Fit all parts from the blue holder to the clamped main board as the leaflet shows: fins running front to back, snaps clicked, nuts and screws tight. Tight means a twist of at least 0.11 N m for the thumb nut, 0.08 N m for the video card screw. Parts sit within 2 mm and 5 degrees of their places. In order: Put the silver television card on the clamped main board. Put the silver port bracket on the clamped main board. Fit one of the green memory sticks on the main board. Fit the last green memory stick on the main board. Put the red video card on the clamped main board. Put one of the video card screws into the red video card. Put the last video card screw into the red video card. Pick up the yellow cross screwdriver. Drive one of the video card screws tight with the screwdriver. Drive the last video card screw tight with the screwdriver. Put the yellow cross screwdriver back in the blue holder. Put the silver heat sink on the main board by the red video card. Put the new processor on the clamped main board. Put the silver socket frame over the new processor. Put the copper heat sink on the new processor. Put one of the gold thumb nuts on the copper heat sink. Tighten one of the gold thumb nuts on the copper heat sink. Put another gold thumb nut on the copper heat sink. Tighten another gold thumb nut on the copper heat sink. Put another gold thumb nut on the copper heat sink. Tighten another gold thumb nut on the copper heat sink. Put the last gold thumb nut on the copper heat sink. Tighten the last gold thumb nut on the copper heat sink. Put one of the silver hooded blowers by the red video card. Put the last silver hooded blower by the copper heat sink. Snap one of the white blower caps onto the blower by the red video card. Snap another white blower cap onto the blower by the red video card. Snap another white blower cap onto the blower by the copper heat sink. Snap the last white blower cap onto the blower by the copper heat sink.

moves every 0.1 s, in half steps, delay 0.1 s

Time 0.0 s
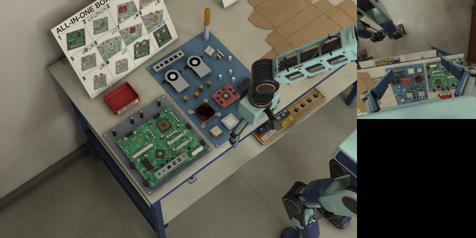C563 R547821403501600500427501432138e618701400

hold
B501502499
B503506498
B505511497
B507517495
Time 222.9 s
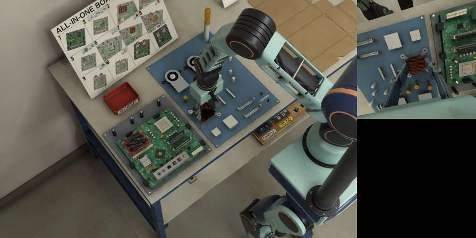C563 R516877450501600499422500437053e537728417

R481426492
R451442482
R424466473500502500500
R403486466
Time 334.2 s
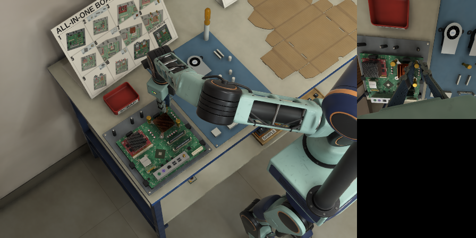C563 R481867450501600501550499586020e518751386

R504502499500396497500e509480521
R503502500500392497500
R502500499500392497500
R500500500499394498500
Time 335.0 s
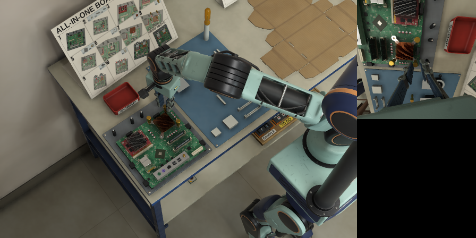C563 R482868450501600501412500547023e523741397

R500500500499392498500
R500500500498392497500
R500500500500392497500
R500500500499394498500
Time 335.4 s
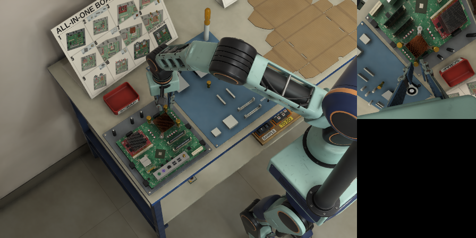C563 R481868451501600501406502467023e526738405

R499500498499392498500
R500500500499392498500
R502500499499392498500
R500500500499392498500e515494529
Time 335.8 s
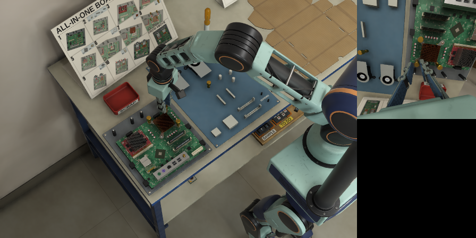C563 R481868450501600501461502408023e529735413

R500500500499394498500
R500500497499392498500
R500500500500392500500
R502500499500392500500
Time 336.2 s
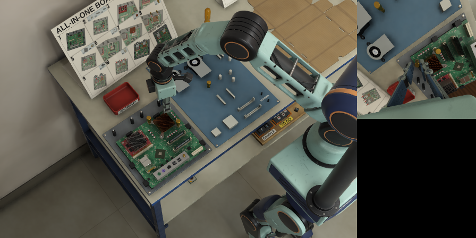C563 R481868450501600501540501408023e533734420

R500500497499392498500
R500500500499394498500
R500502500499390498500
R502500499499392498500
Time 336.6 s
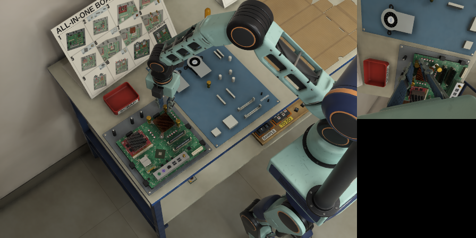C563 R481868450501600501595499468023e537734428

R502500499500392500500e516504528
R500500500500394500500
R499500498499394498500
R500500500499394498500
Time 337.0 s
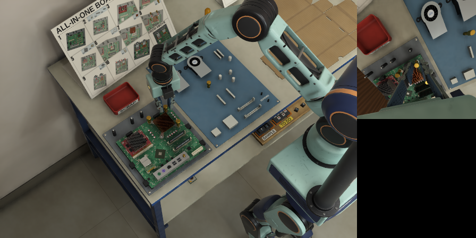C563 R481868450501600502588498547023e541736435

R502502499500392500500
R502500499500400500500
R500500500499438498500
R500500500497478500500
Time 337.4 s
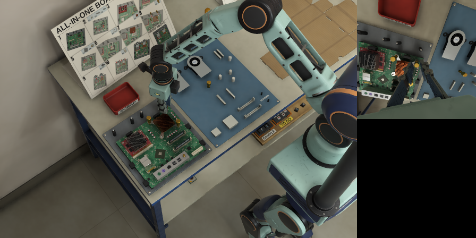C563 R481867450501600502531498595023e545738443

R500500500
R500500500500502500477
hold
hold
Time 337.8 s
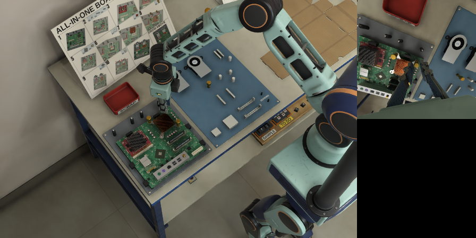C563 R482868450501600501528499596018e545739444

hold
hold
hold
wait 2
R500500500501544502500
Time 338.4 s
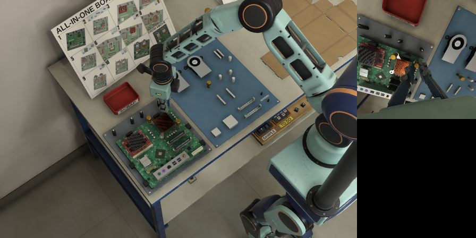C563 R482868450501600501528498596014e545739444

R500500500501590502500
R500500500501606502500e481484462
R498500501500610500500
R498498501500608500500
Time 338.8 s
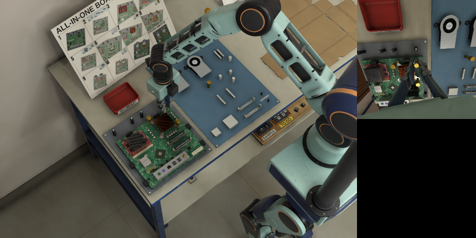C563 R482868450501600501573499568014e543737439

R498498501503608500500
R498498501503610500500
R498498501503606500500
R498498501501608502500
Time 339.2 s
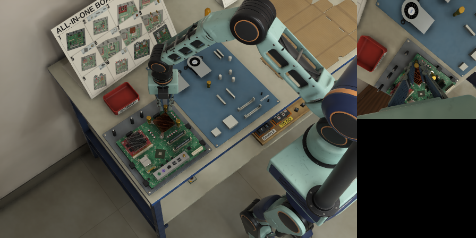C563 R482868450501600501600499492014e539735432

R500498503501606502500e479496460
R500498503501608502500
R498498504503608500500
R498498504503608500500
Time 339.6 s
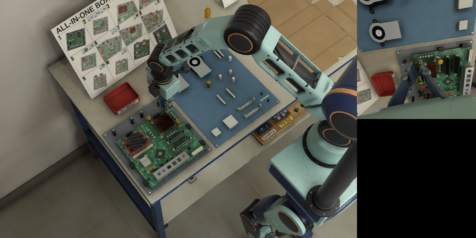C563 R482868450501600500562500421014e535734424

R498498504503606500500
R498498504504606502500
R498498504504608502500
R498498504502610503500
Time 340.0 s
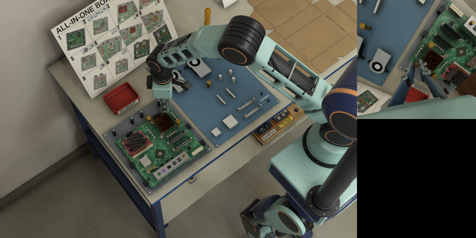C563 R482868450501600500485501401014e531735416

R498498504501610502500
R499498506501608502500e481510456
R498498504504608502500
R498496504504608502500
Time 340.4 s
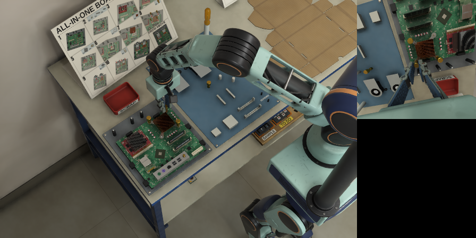C563 R482868450501600500417501445014e527737408

R498496504503608500500
R498496504501608502500
R498496504502608503500
R498496504502608503500
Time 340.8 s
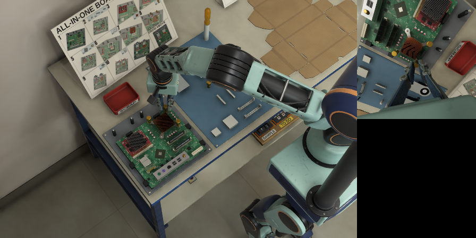C563 R482868450502600500403502523014e524740400

R498496504504608502500
R498496504504608502500
R498496504502610503500e486524463
R496496505502606503500
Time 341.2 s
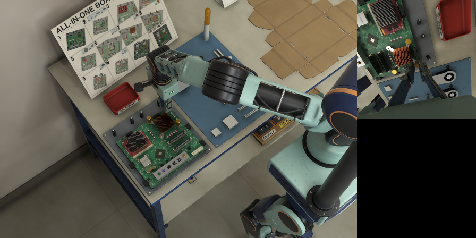C563 R482868450502600500452500588014e521744393

R496496505502608503500
R496496505504608502500
R496496505504602502500
R496496505504562502500
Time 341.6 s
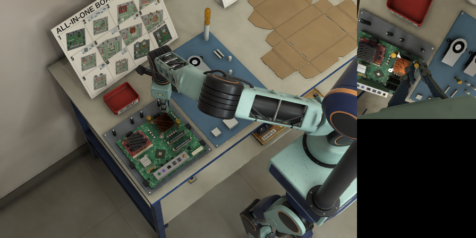C563 R482868450502600500531500595014e518749387

R496496505501512502510
R496496505503458500508e502494503
R501498504502412499500
R504502499500394497500
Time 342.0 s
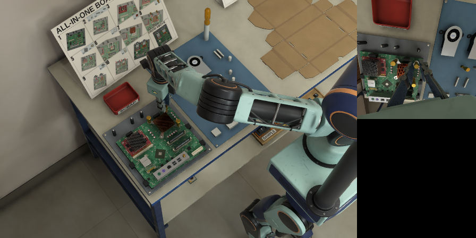C563 R481867450501600501544499590023e518750386

R503500500500392497500
R502502499500392497500e511478524
R503502500499392498500
R503500500499392498500
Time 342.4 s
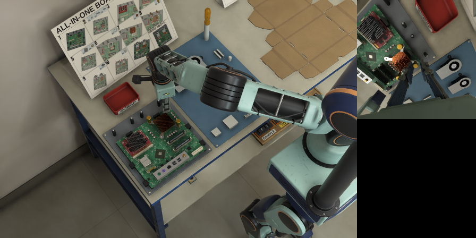C563 R481868450501600502464499593023e520745391

R500498500500392497500
R499500498500392497500
R500500500498392497500e512486531
R501500502499392498500
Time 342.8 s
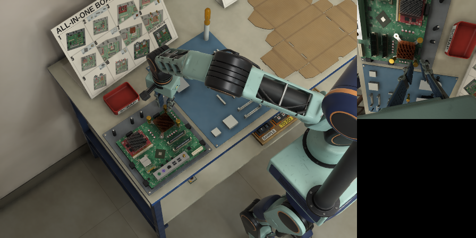C563 R481868450501600502407500538023e523740399

R500500500499394498500
R499500498500394497500
R500500500500392497500
R500500500499392498500
